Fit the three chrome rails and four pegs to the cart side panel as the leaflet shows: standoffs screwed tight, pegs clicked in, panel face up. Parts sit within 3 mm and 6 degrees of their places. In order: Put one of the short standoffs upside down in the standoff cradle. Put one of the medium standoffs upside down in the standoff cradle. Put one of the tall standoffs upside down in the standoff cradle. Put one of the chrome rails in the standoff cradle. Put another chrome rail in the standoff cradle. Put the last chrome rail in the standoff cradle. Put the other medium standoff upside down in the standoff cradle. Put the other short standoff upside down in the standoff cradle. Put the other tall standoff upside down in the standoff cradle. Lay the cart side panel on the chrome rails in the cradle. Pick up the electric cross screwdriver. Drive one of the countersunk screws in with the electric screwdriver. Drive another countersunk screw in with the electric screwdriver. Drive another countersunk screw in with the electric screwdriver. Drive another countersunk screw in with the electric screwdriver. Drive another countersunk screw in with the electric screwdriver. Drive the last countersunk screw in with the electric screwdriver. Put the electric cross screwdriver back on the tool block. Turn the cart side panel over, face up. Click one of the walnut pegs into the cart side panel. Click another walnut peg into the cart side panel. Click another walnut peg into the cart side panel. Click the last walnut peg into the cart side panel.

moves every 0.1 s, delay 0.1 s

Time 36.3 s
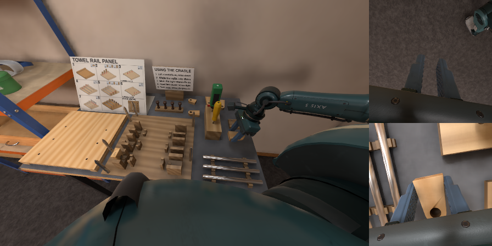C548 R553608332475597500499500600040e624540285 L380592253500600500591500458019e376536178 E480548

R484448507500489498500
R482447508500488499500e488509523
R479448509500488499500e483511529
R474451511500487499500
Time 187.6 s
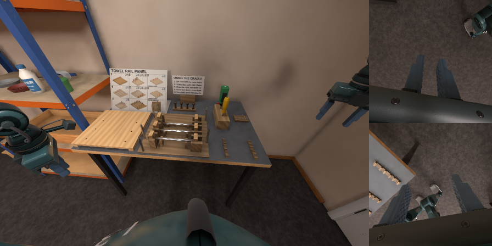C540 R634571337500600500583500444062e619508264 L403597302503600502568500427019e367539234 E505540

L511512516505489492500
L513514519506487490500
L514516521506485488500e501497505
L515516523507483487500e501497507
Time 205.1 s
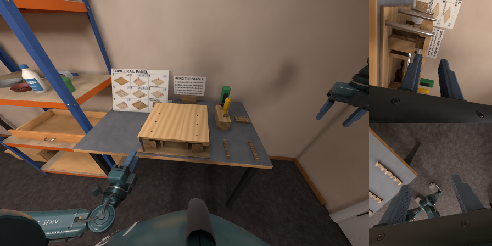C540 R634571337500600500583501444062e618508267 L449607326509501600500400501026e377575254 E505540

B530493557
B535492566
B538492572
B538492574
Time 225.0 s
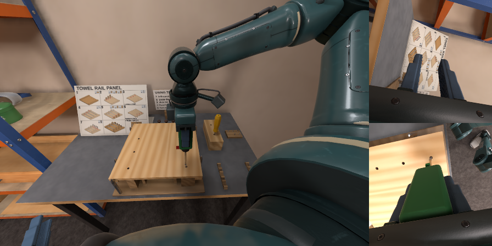C538 R500570318500600501507501400042e572495318 L400608274447501585499400501026e385576175 E468538

hold
hold
hold
hold
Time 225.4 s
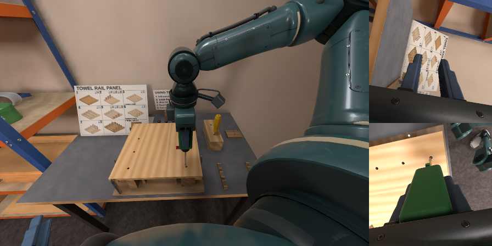C538 R500570318501600501507501400042e572495318 L400608274447501585499400501026e385576175 E468538

hold
R502510500
hold
R501509500
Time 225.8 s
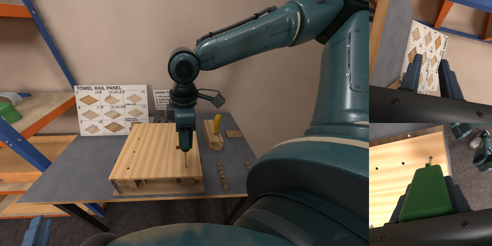C538 R500570318500600501507501400042e572495318 L400608274447501585499400501026e385576175 E468538

hold
hold
hold
hold
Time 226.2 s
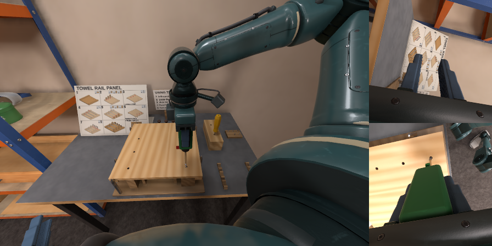C538 R500570318501600501507501400042e572495318 L400608274447501585499400501026e385576175 E468538

hold
hold
hold
R502509499
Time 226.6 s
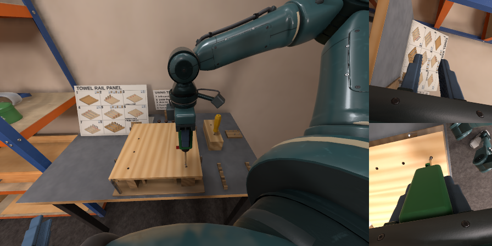C538 R500570318500600501507501400042e572495318 L400608274447501585499400501026e385576175 E468538

hold
hold
hold
hold
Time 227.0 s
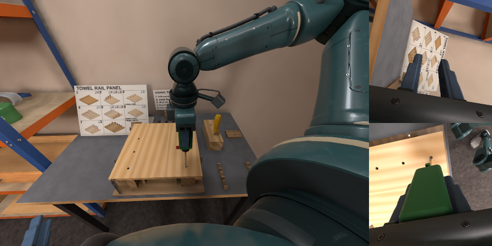C538 R500570318500600501507501400042e572495318 L400608274447501585499400501026e385576175 E468538

hold
hold
hold
hold
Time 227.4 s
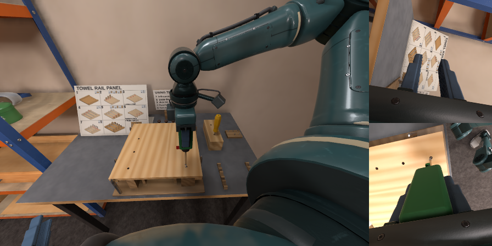C538 R500570318500600501507501400042e572495318 L400608274447501585499400501026e385576175 E468538

R501510500
hold
hold
R502509499
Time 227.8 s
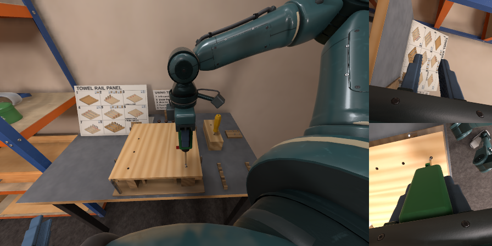C538 R500570318500600501507501400042e572495318 L400608274447501585499400501026e385576175 E468538

hold
hold
hold
hold
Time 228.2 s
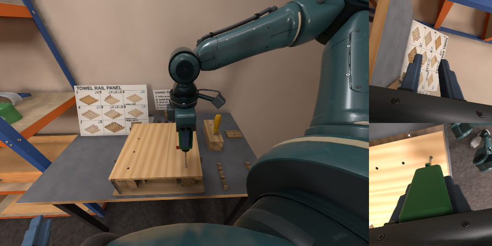C538 R500570318500600501507501400042e572495318 L400608274447501585499400501026e385576175 E468538

hold
hold
hold
hold
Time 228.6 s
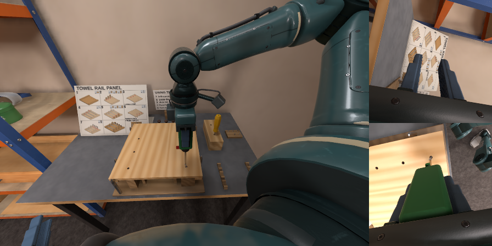C538 R500570318500600501507501400042e572495318 L400608274447501585499400501026e385576175 E468538

hold
hold
hold
R502510500
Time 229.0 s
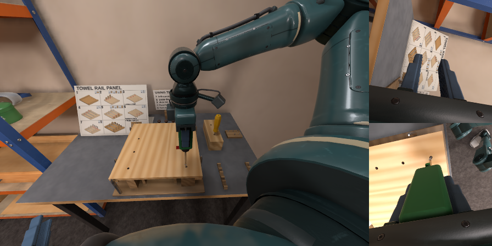C538 R500570318500600501507501400042e572495318 L400608274447501585499400501026e385576175 E468538

hold
hold
hold
hold
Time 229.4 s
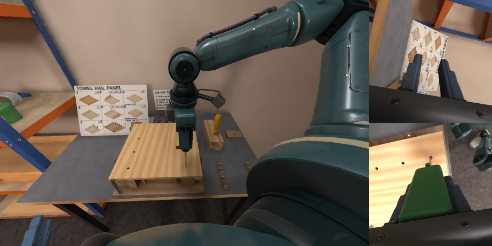C538 R500570318500600501507501400042e572495318 L400608274447501585499400501026e385576175 E468538

hold
R502509499
R502509499
hold
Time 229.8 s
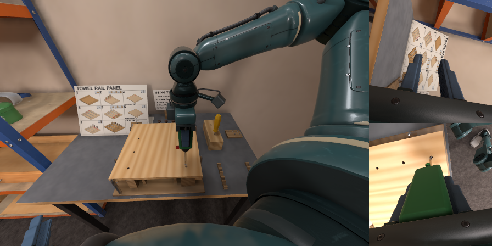C538 R500570318500600501507501400042e572495318 L400608274447501585499400501026e385576175 E468538

hold
R502509499
hold
hold
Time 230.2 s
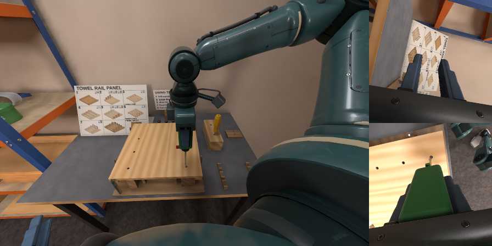C538 R500570318500600501507501400042e572495318 L400608274447501585499400501026e385576175 E468538

hold
R502510499
hold
hold
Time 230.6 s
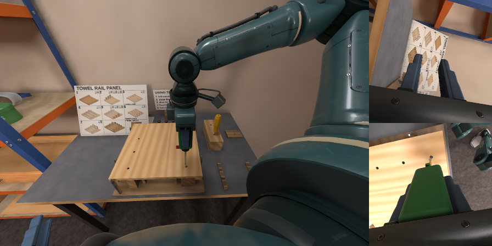C538 R500570318500600502507502400042e572495318 L400608274447501585499400501026e385576175 E468538

hold
R502509499
hold
hold
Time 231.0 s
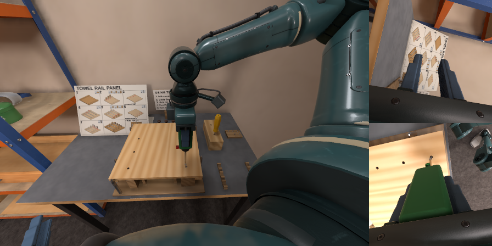C538 R500570318500600501507501400042e572495318 L400608274447501585499400501026e385576175 E468538

hold
hold
hold
R502510499
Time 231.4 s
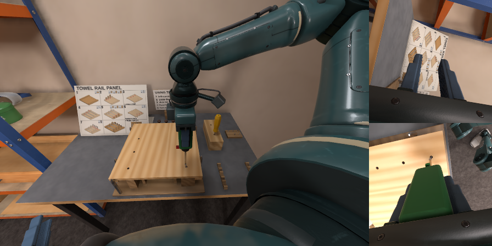C538 R500570318500600501507501400042e572495318 L400608274447501585499400501026e385576175 E468538

hold
hold
R502509499
hold
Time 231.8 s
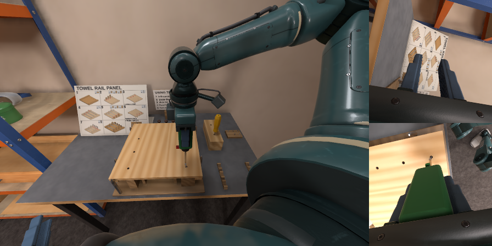C538 R500570318500600502507502400042e572495318 L400608274447501585499400501026e385576175 E468538

hold
hold
hold
hold
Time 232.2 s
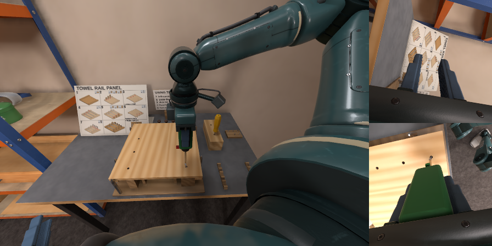C538 R500570318500600501507501400042e572495318 L400608274447501585499400501026e385576175 E468538

hold
hold
hold
hold
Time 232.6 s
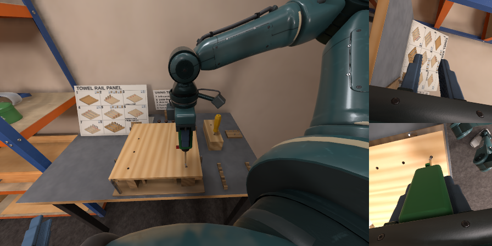C538 R500570318500600501507501400042e572495318 L400608274447501585499400501026e385576175 E468538

hold
hold
hold
hold
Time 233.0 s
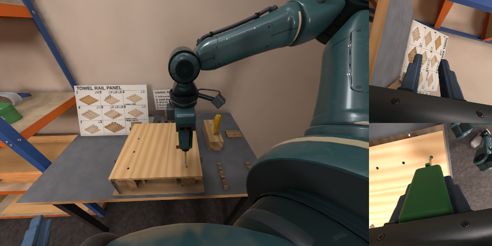C538 R500570318500600502507502400042e572495318 L400608274447501585499400501026e385576175 E468538

hold
hold
hold
hold
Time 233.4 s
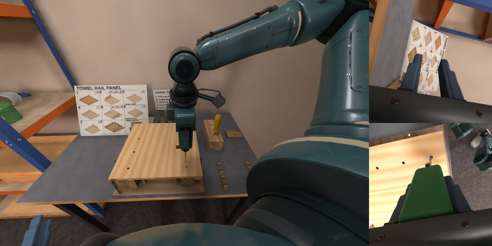C538 R500570318500600502507502400042e572495318 L400608274447501585499400501026e385576175 E468538

hold
hold
hold
hold
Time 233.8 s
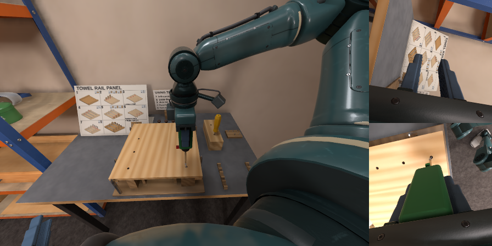C538 R500570318500600502507502400042e572495318 L400608274447501585499400501026e385576175 E468538

hold
hold
hold
hold
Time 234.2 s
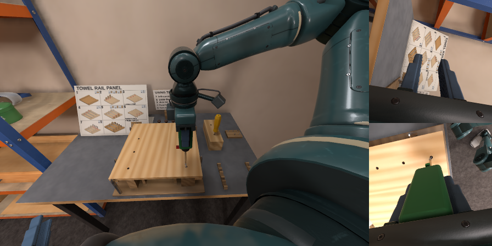C538 R500570318500600502507502400042e572495318 L400608274447501585499400501026e385576175 E468538

hold
hold
hold
hold
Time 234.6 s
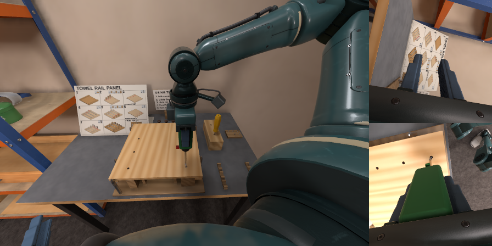C538 R500570318500600502507502400042e572495318 L400608274447501585499400501026e385576175 E468538

hold
hold
hold
hold
